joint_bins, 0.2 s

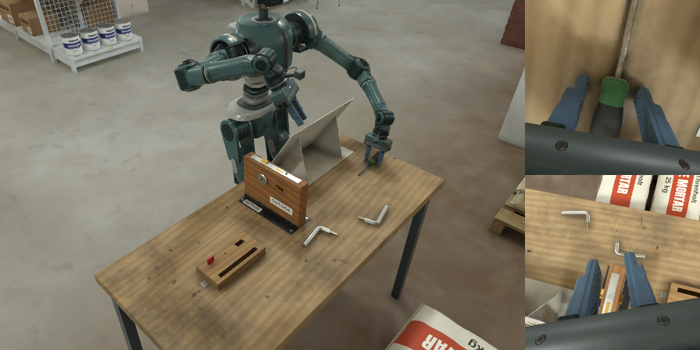R joints 113 67 -92 86 -79 76 -5, 553 -377 464, 51 24 -83, 43 -90 1, 26. L joints 57 27 -78 60 -103 65 -57, 537 171 16, 1 -21 -98, -100 -7 1, 50. Torso joints 498. Base. Camera 1282 -1297 1131, -56 57 -60, 72 70 0

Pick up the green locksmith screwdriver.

128 128 128 128 128 128 128 60 128 128 128 128 128 128 128 115 128 128 128 128
